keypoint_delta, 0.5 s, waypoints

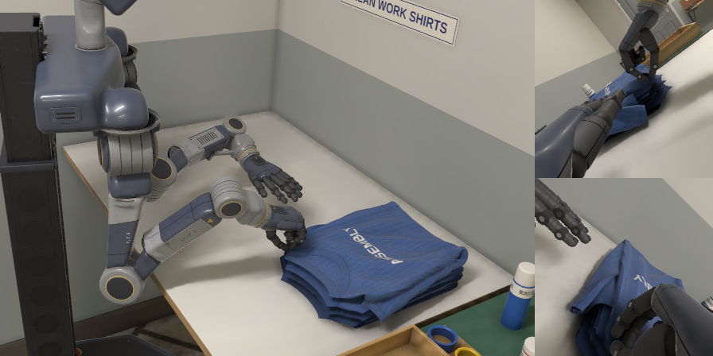R 103 821 1209, 23 96 12, 85 -26 45, 0, tips 17 38 121, 23 55 123, 6 50 121, -10 40 64, -21 40 57. L 60 847 1413, 29 88 -37, -54 47 70, 29, tips 56 -104 75, 27 -141 100, 4 -154 102, -18 -145 97, -40 -123 85. Base. Camera 1692, 3 47 88, 100 -7 0

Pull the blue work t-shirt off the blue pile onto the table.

R503505501499500499499500499t502526488i497482494m499488495r500500495l500501496 L501500500501498497497502503t500500500i500498497m500500500r500500500l500500500 B500500500
